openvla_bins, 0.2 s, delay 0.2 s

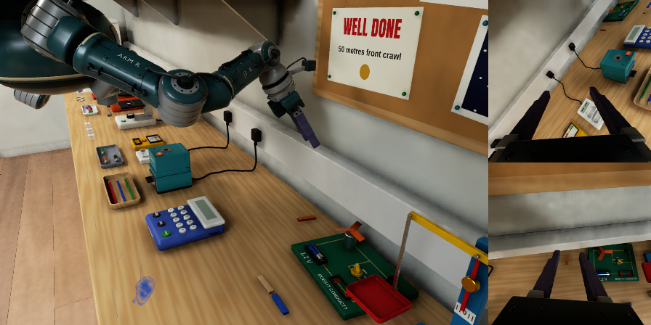R 158 -57 863, 52 71 47, 24 40 -88, 38. L -367 -274 1213, 83 52 19, -31 72 -61, 80. Camera 537, 0 -91 -41

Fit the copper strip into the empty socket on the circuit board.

128 140 134 128 128 128 122 128 141 134 128 128 128 255
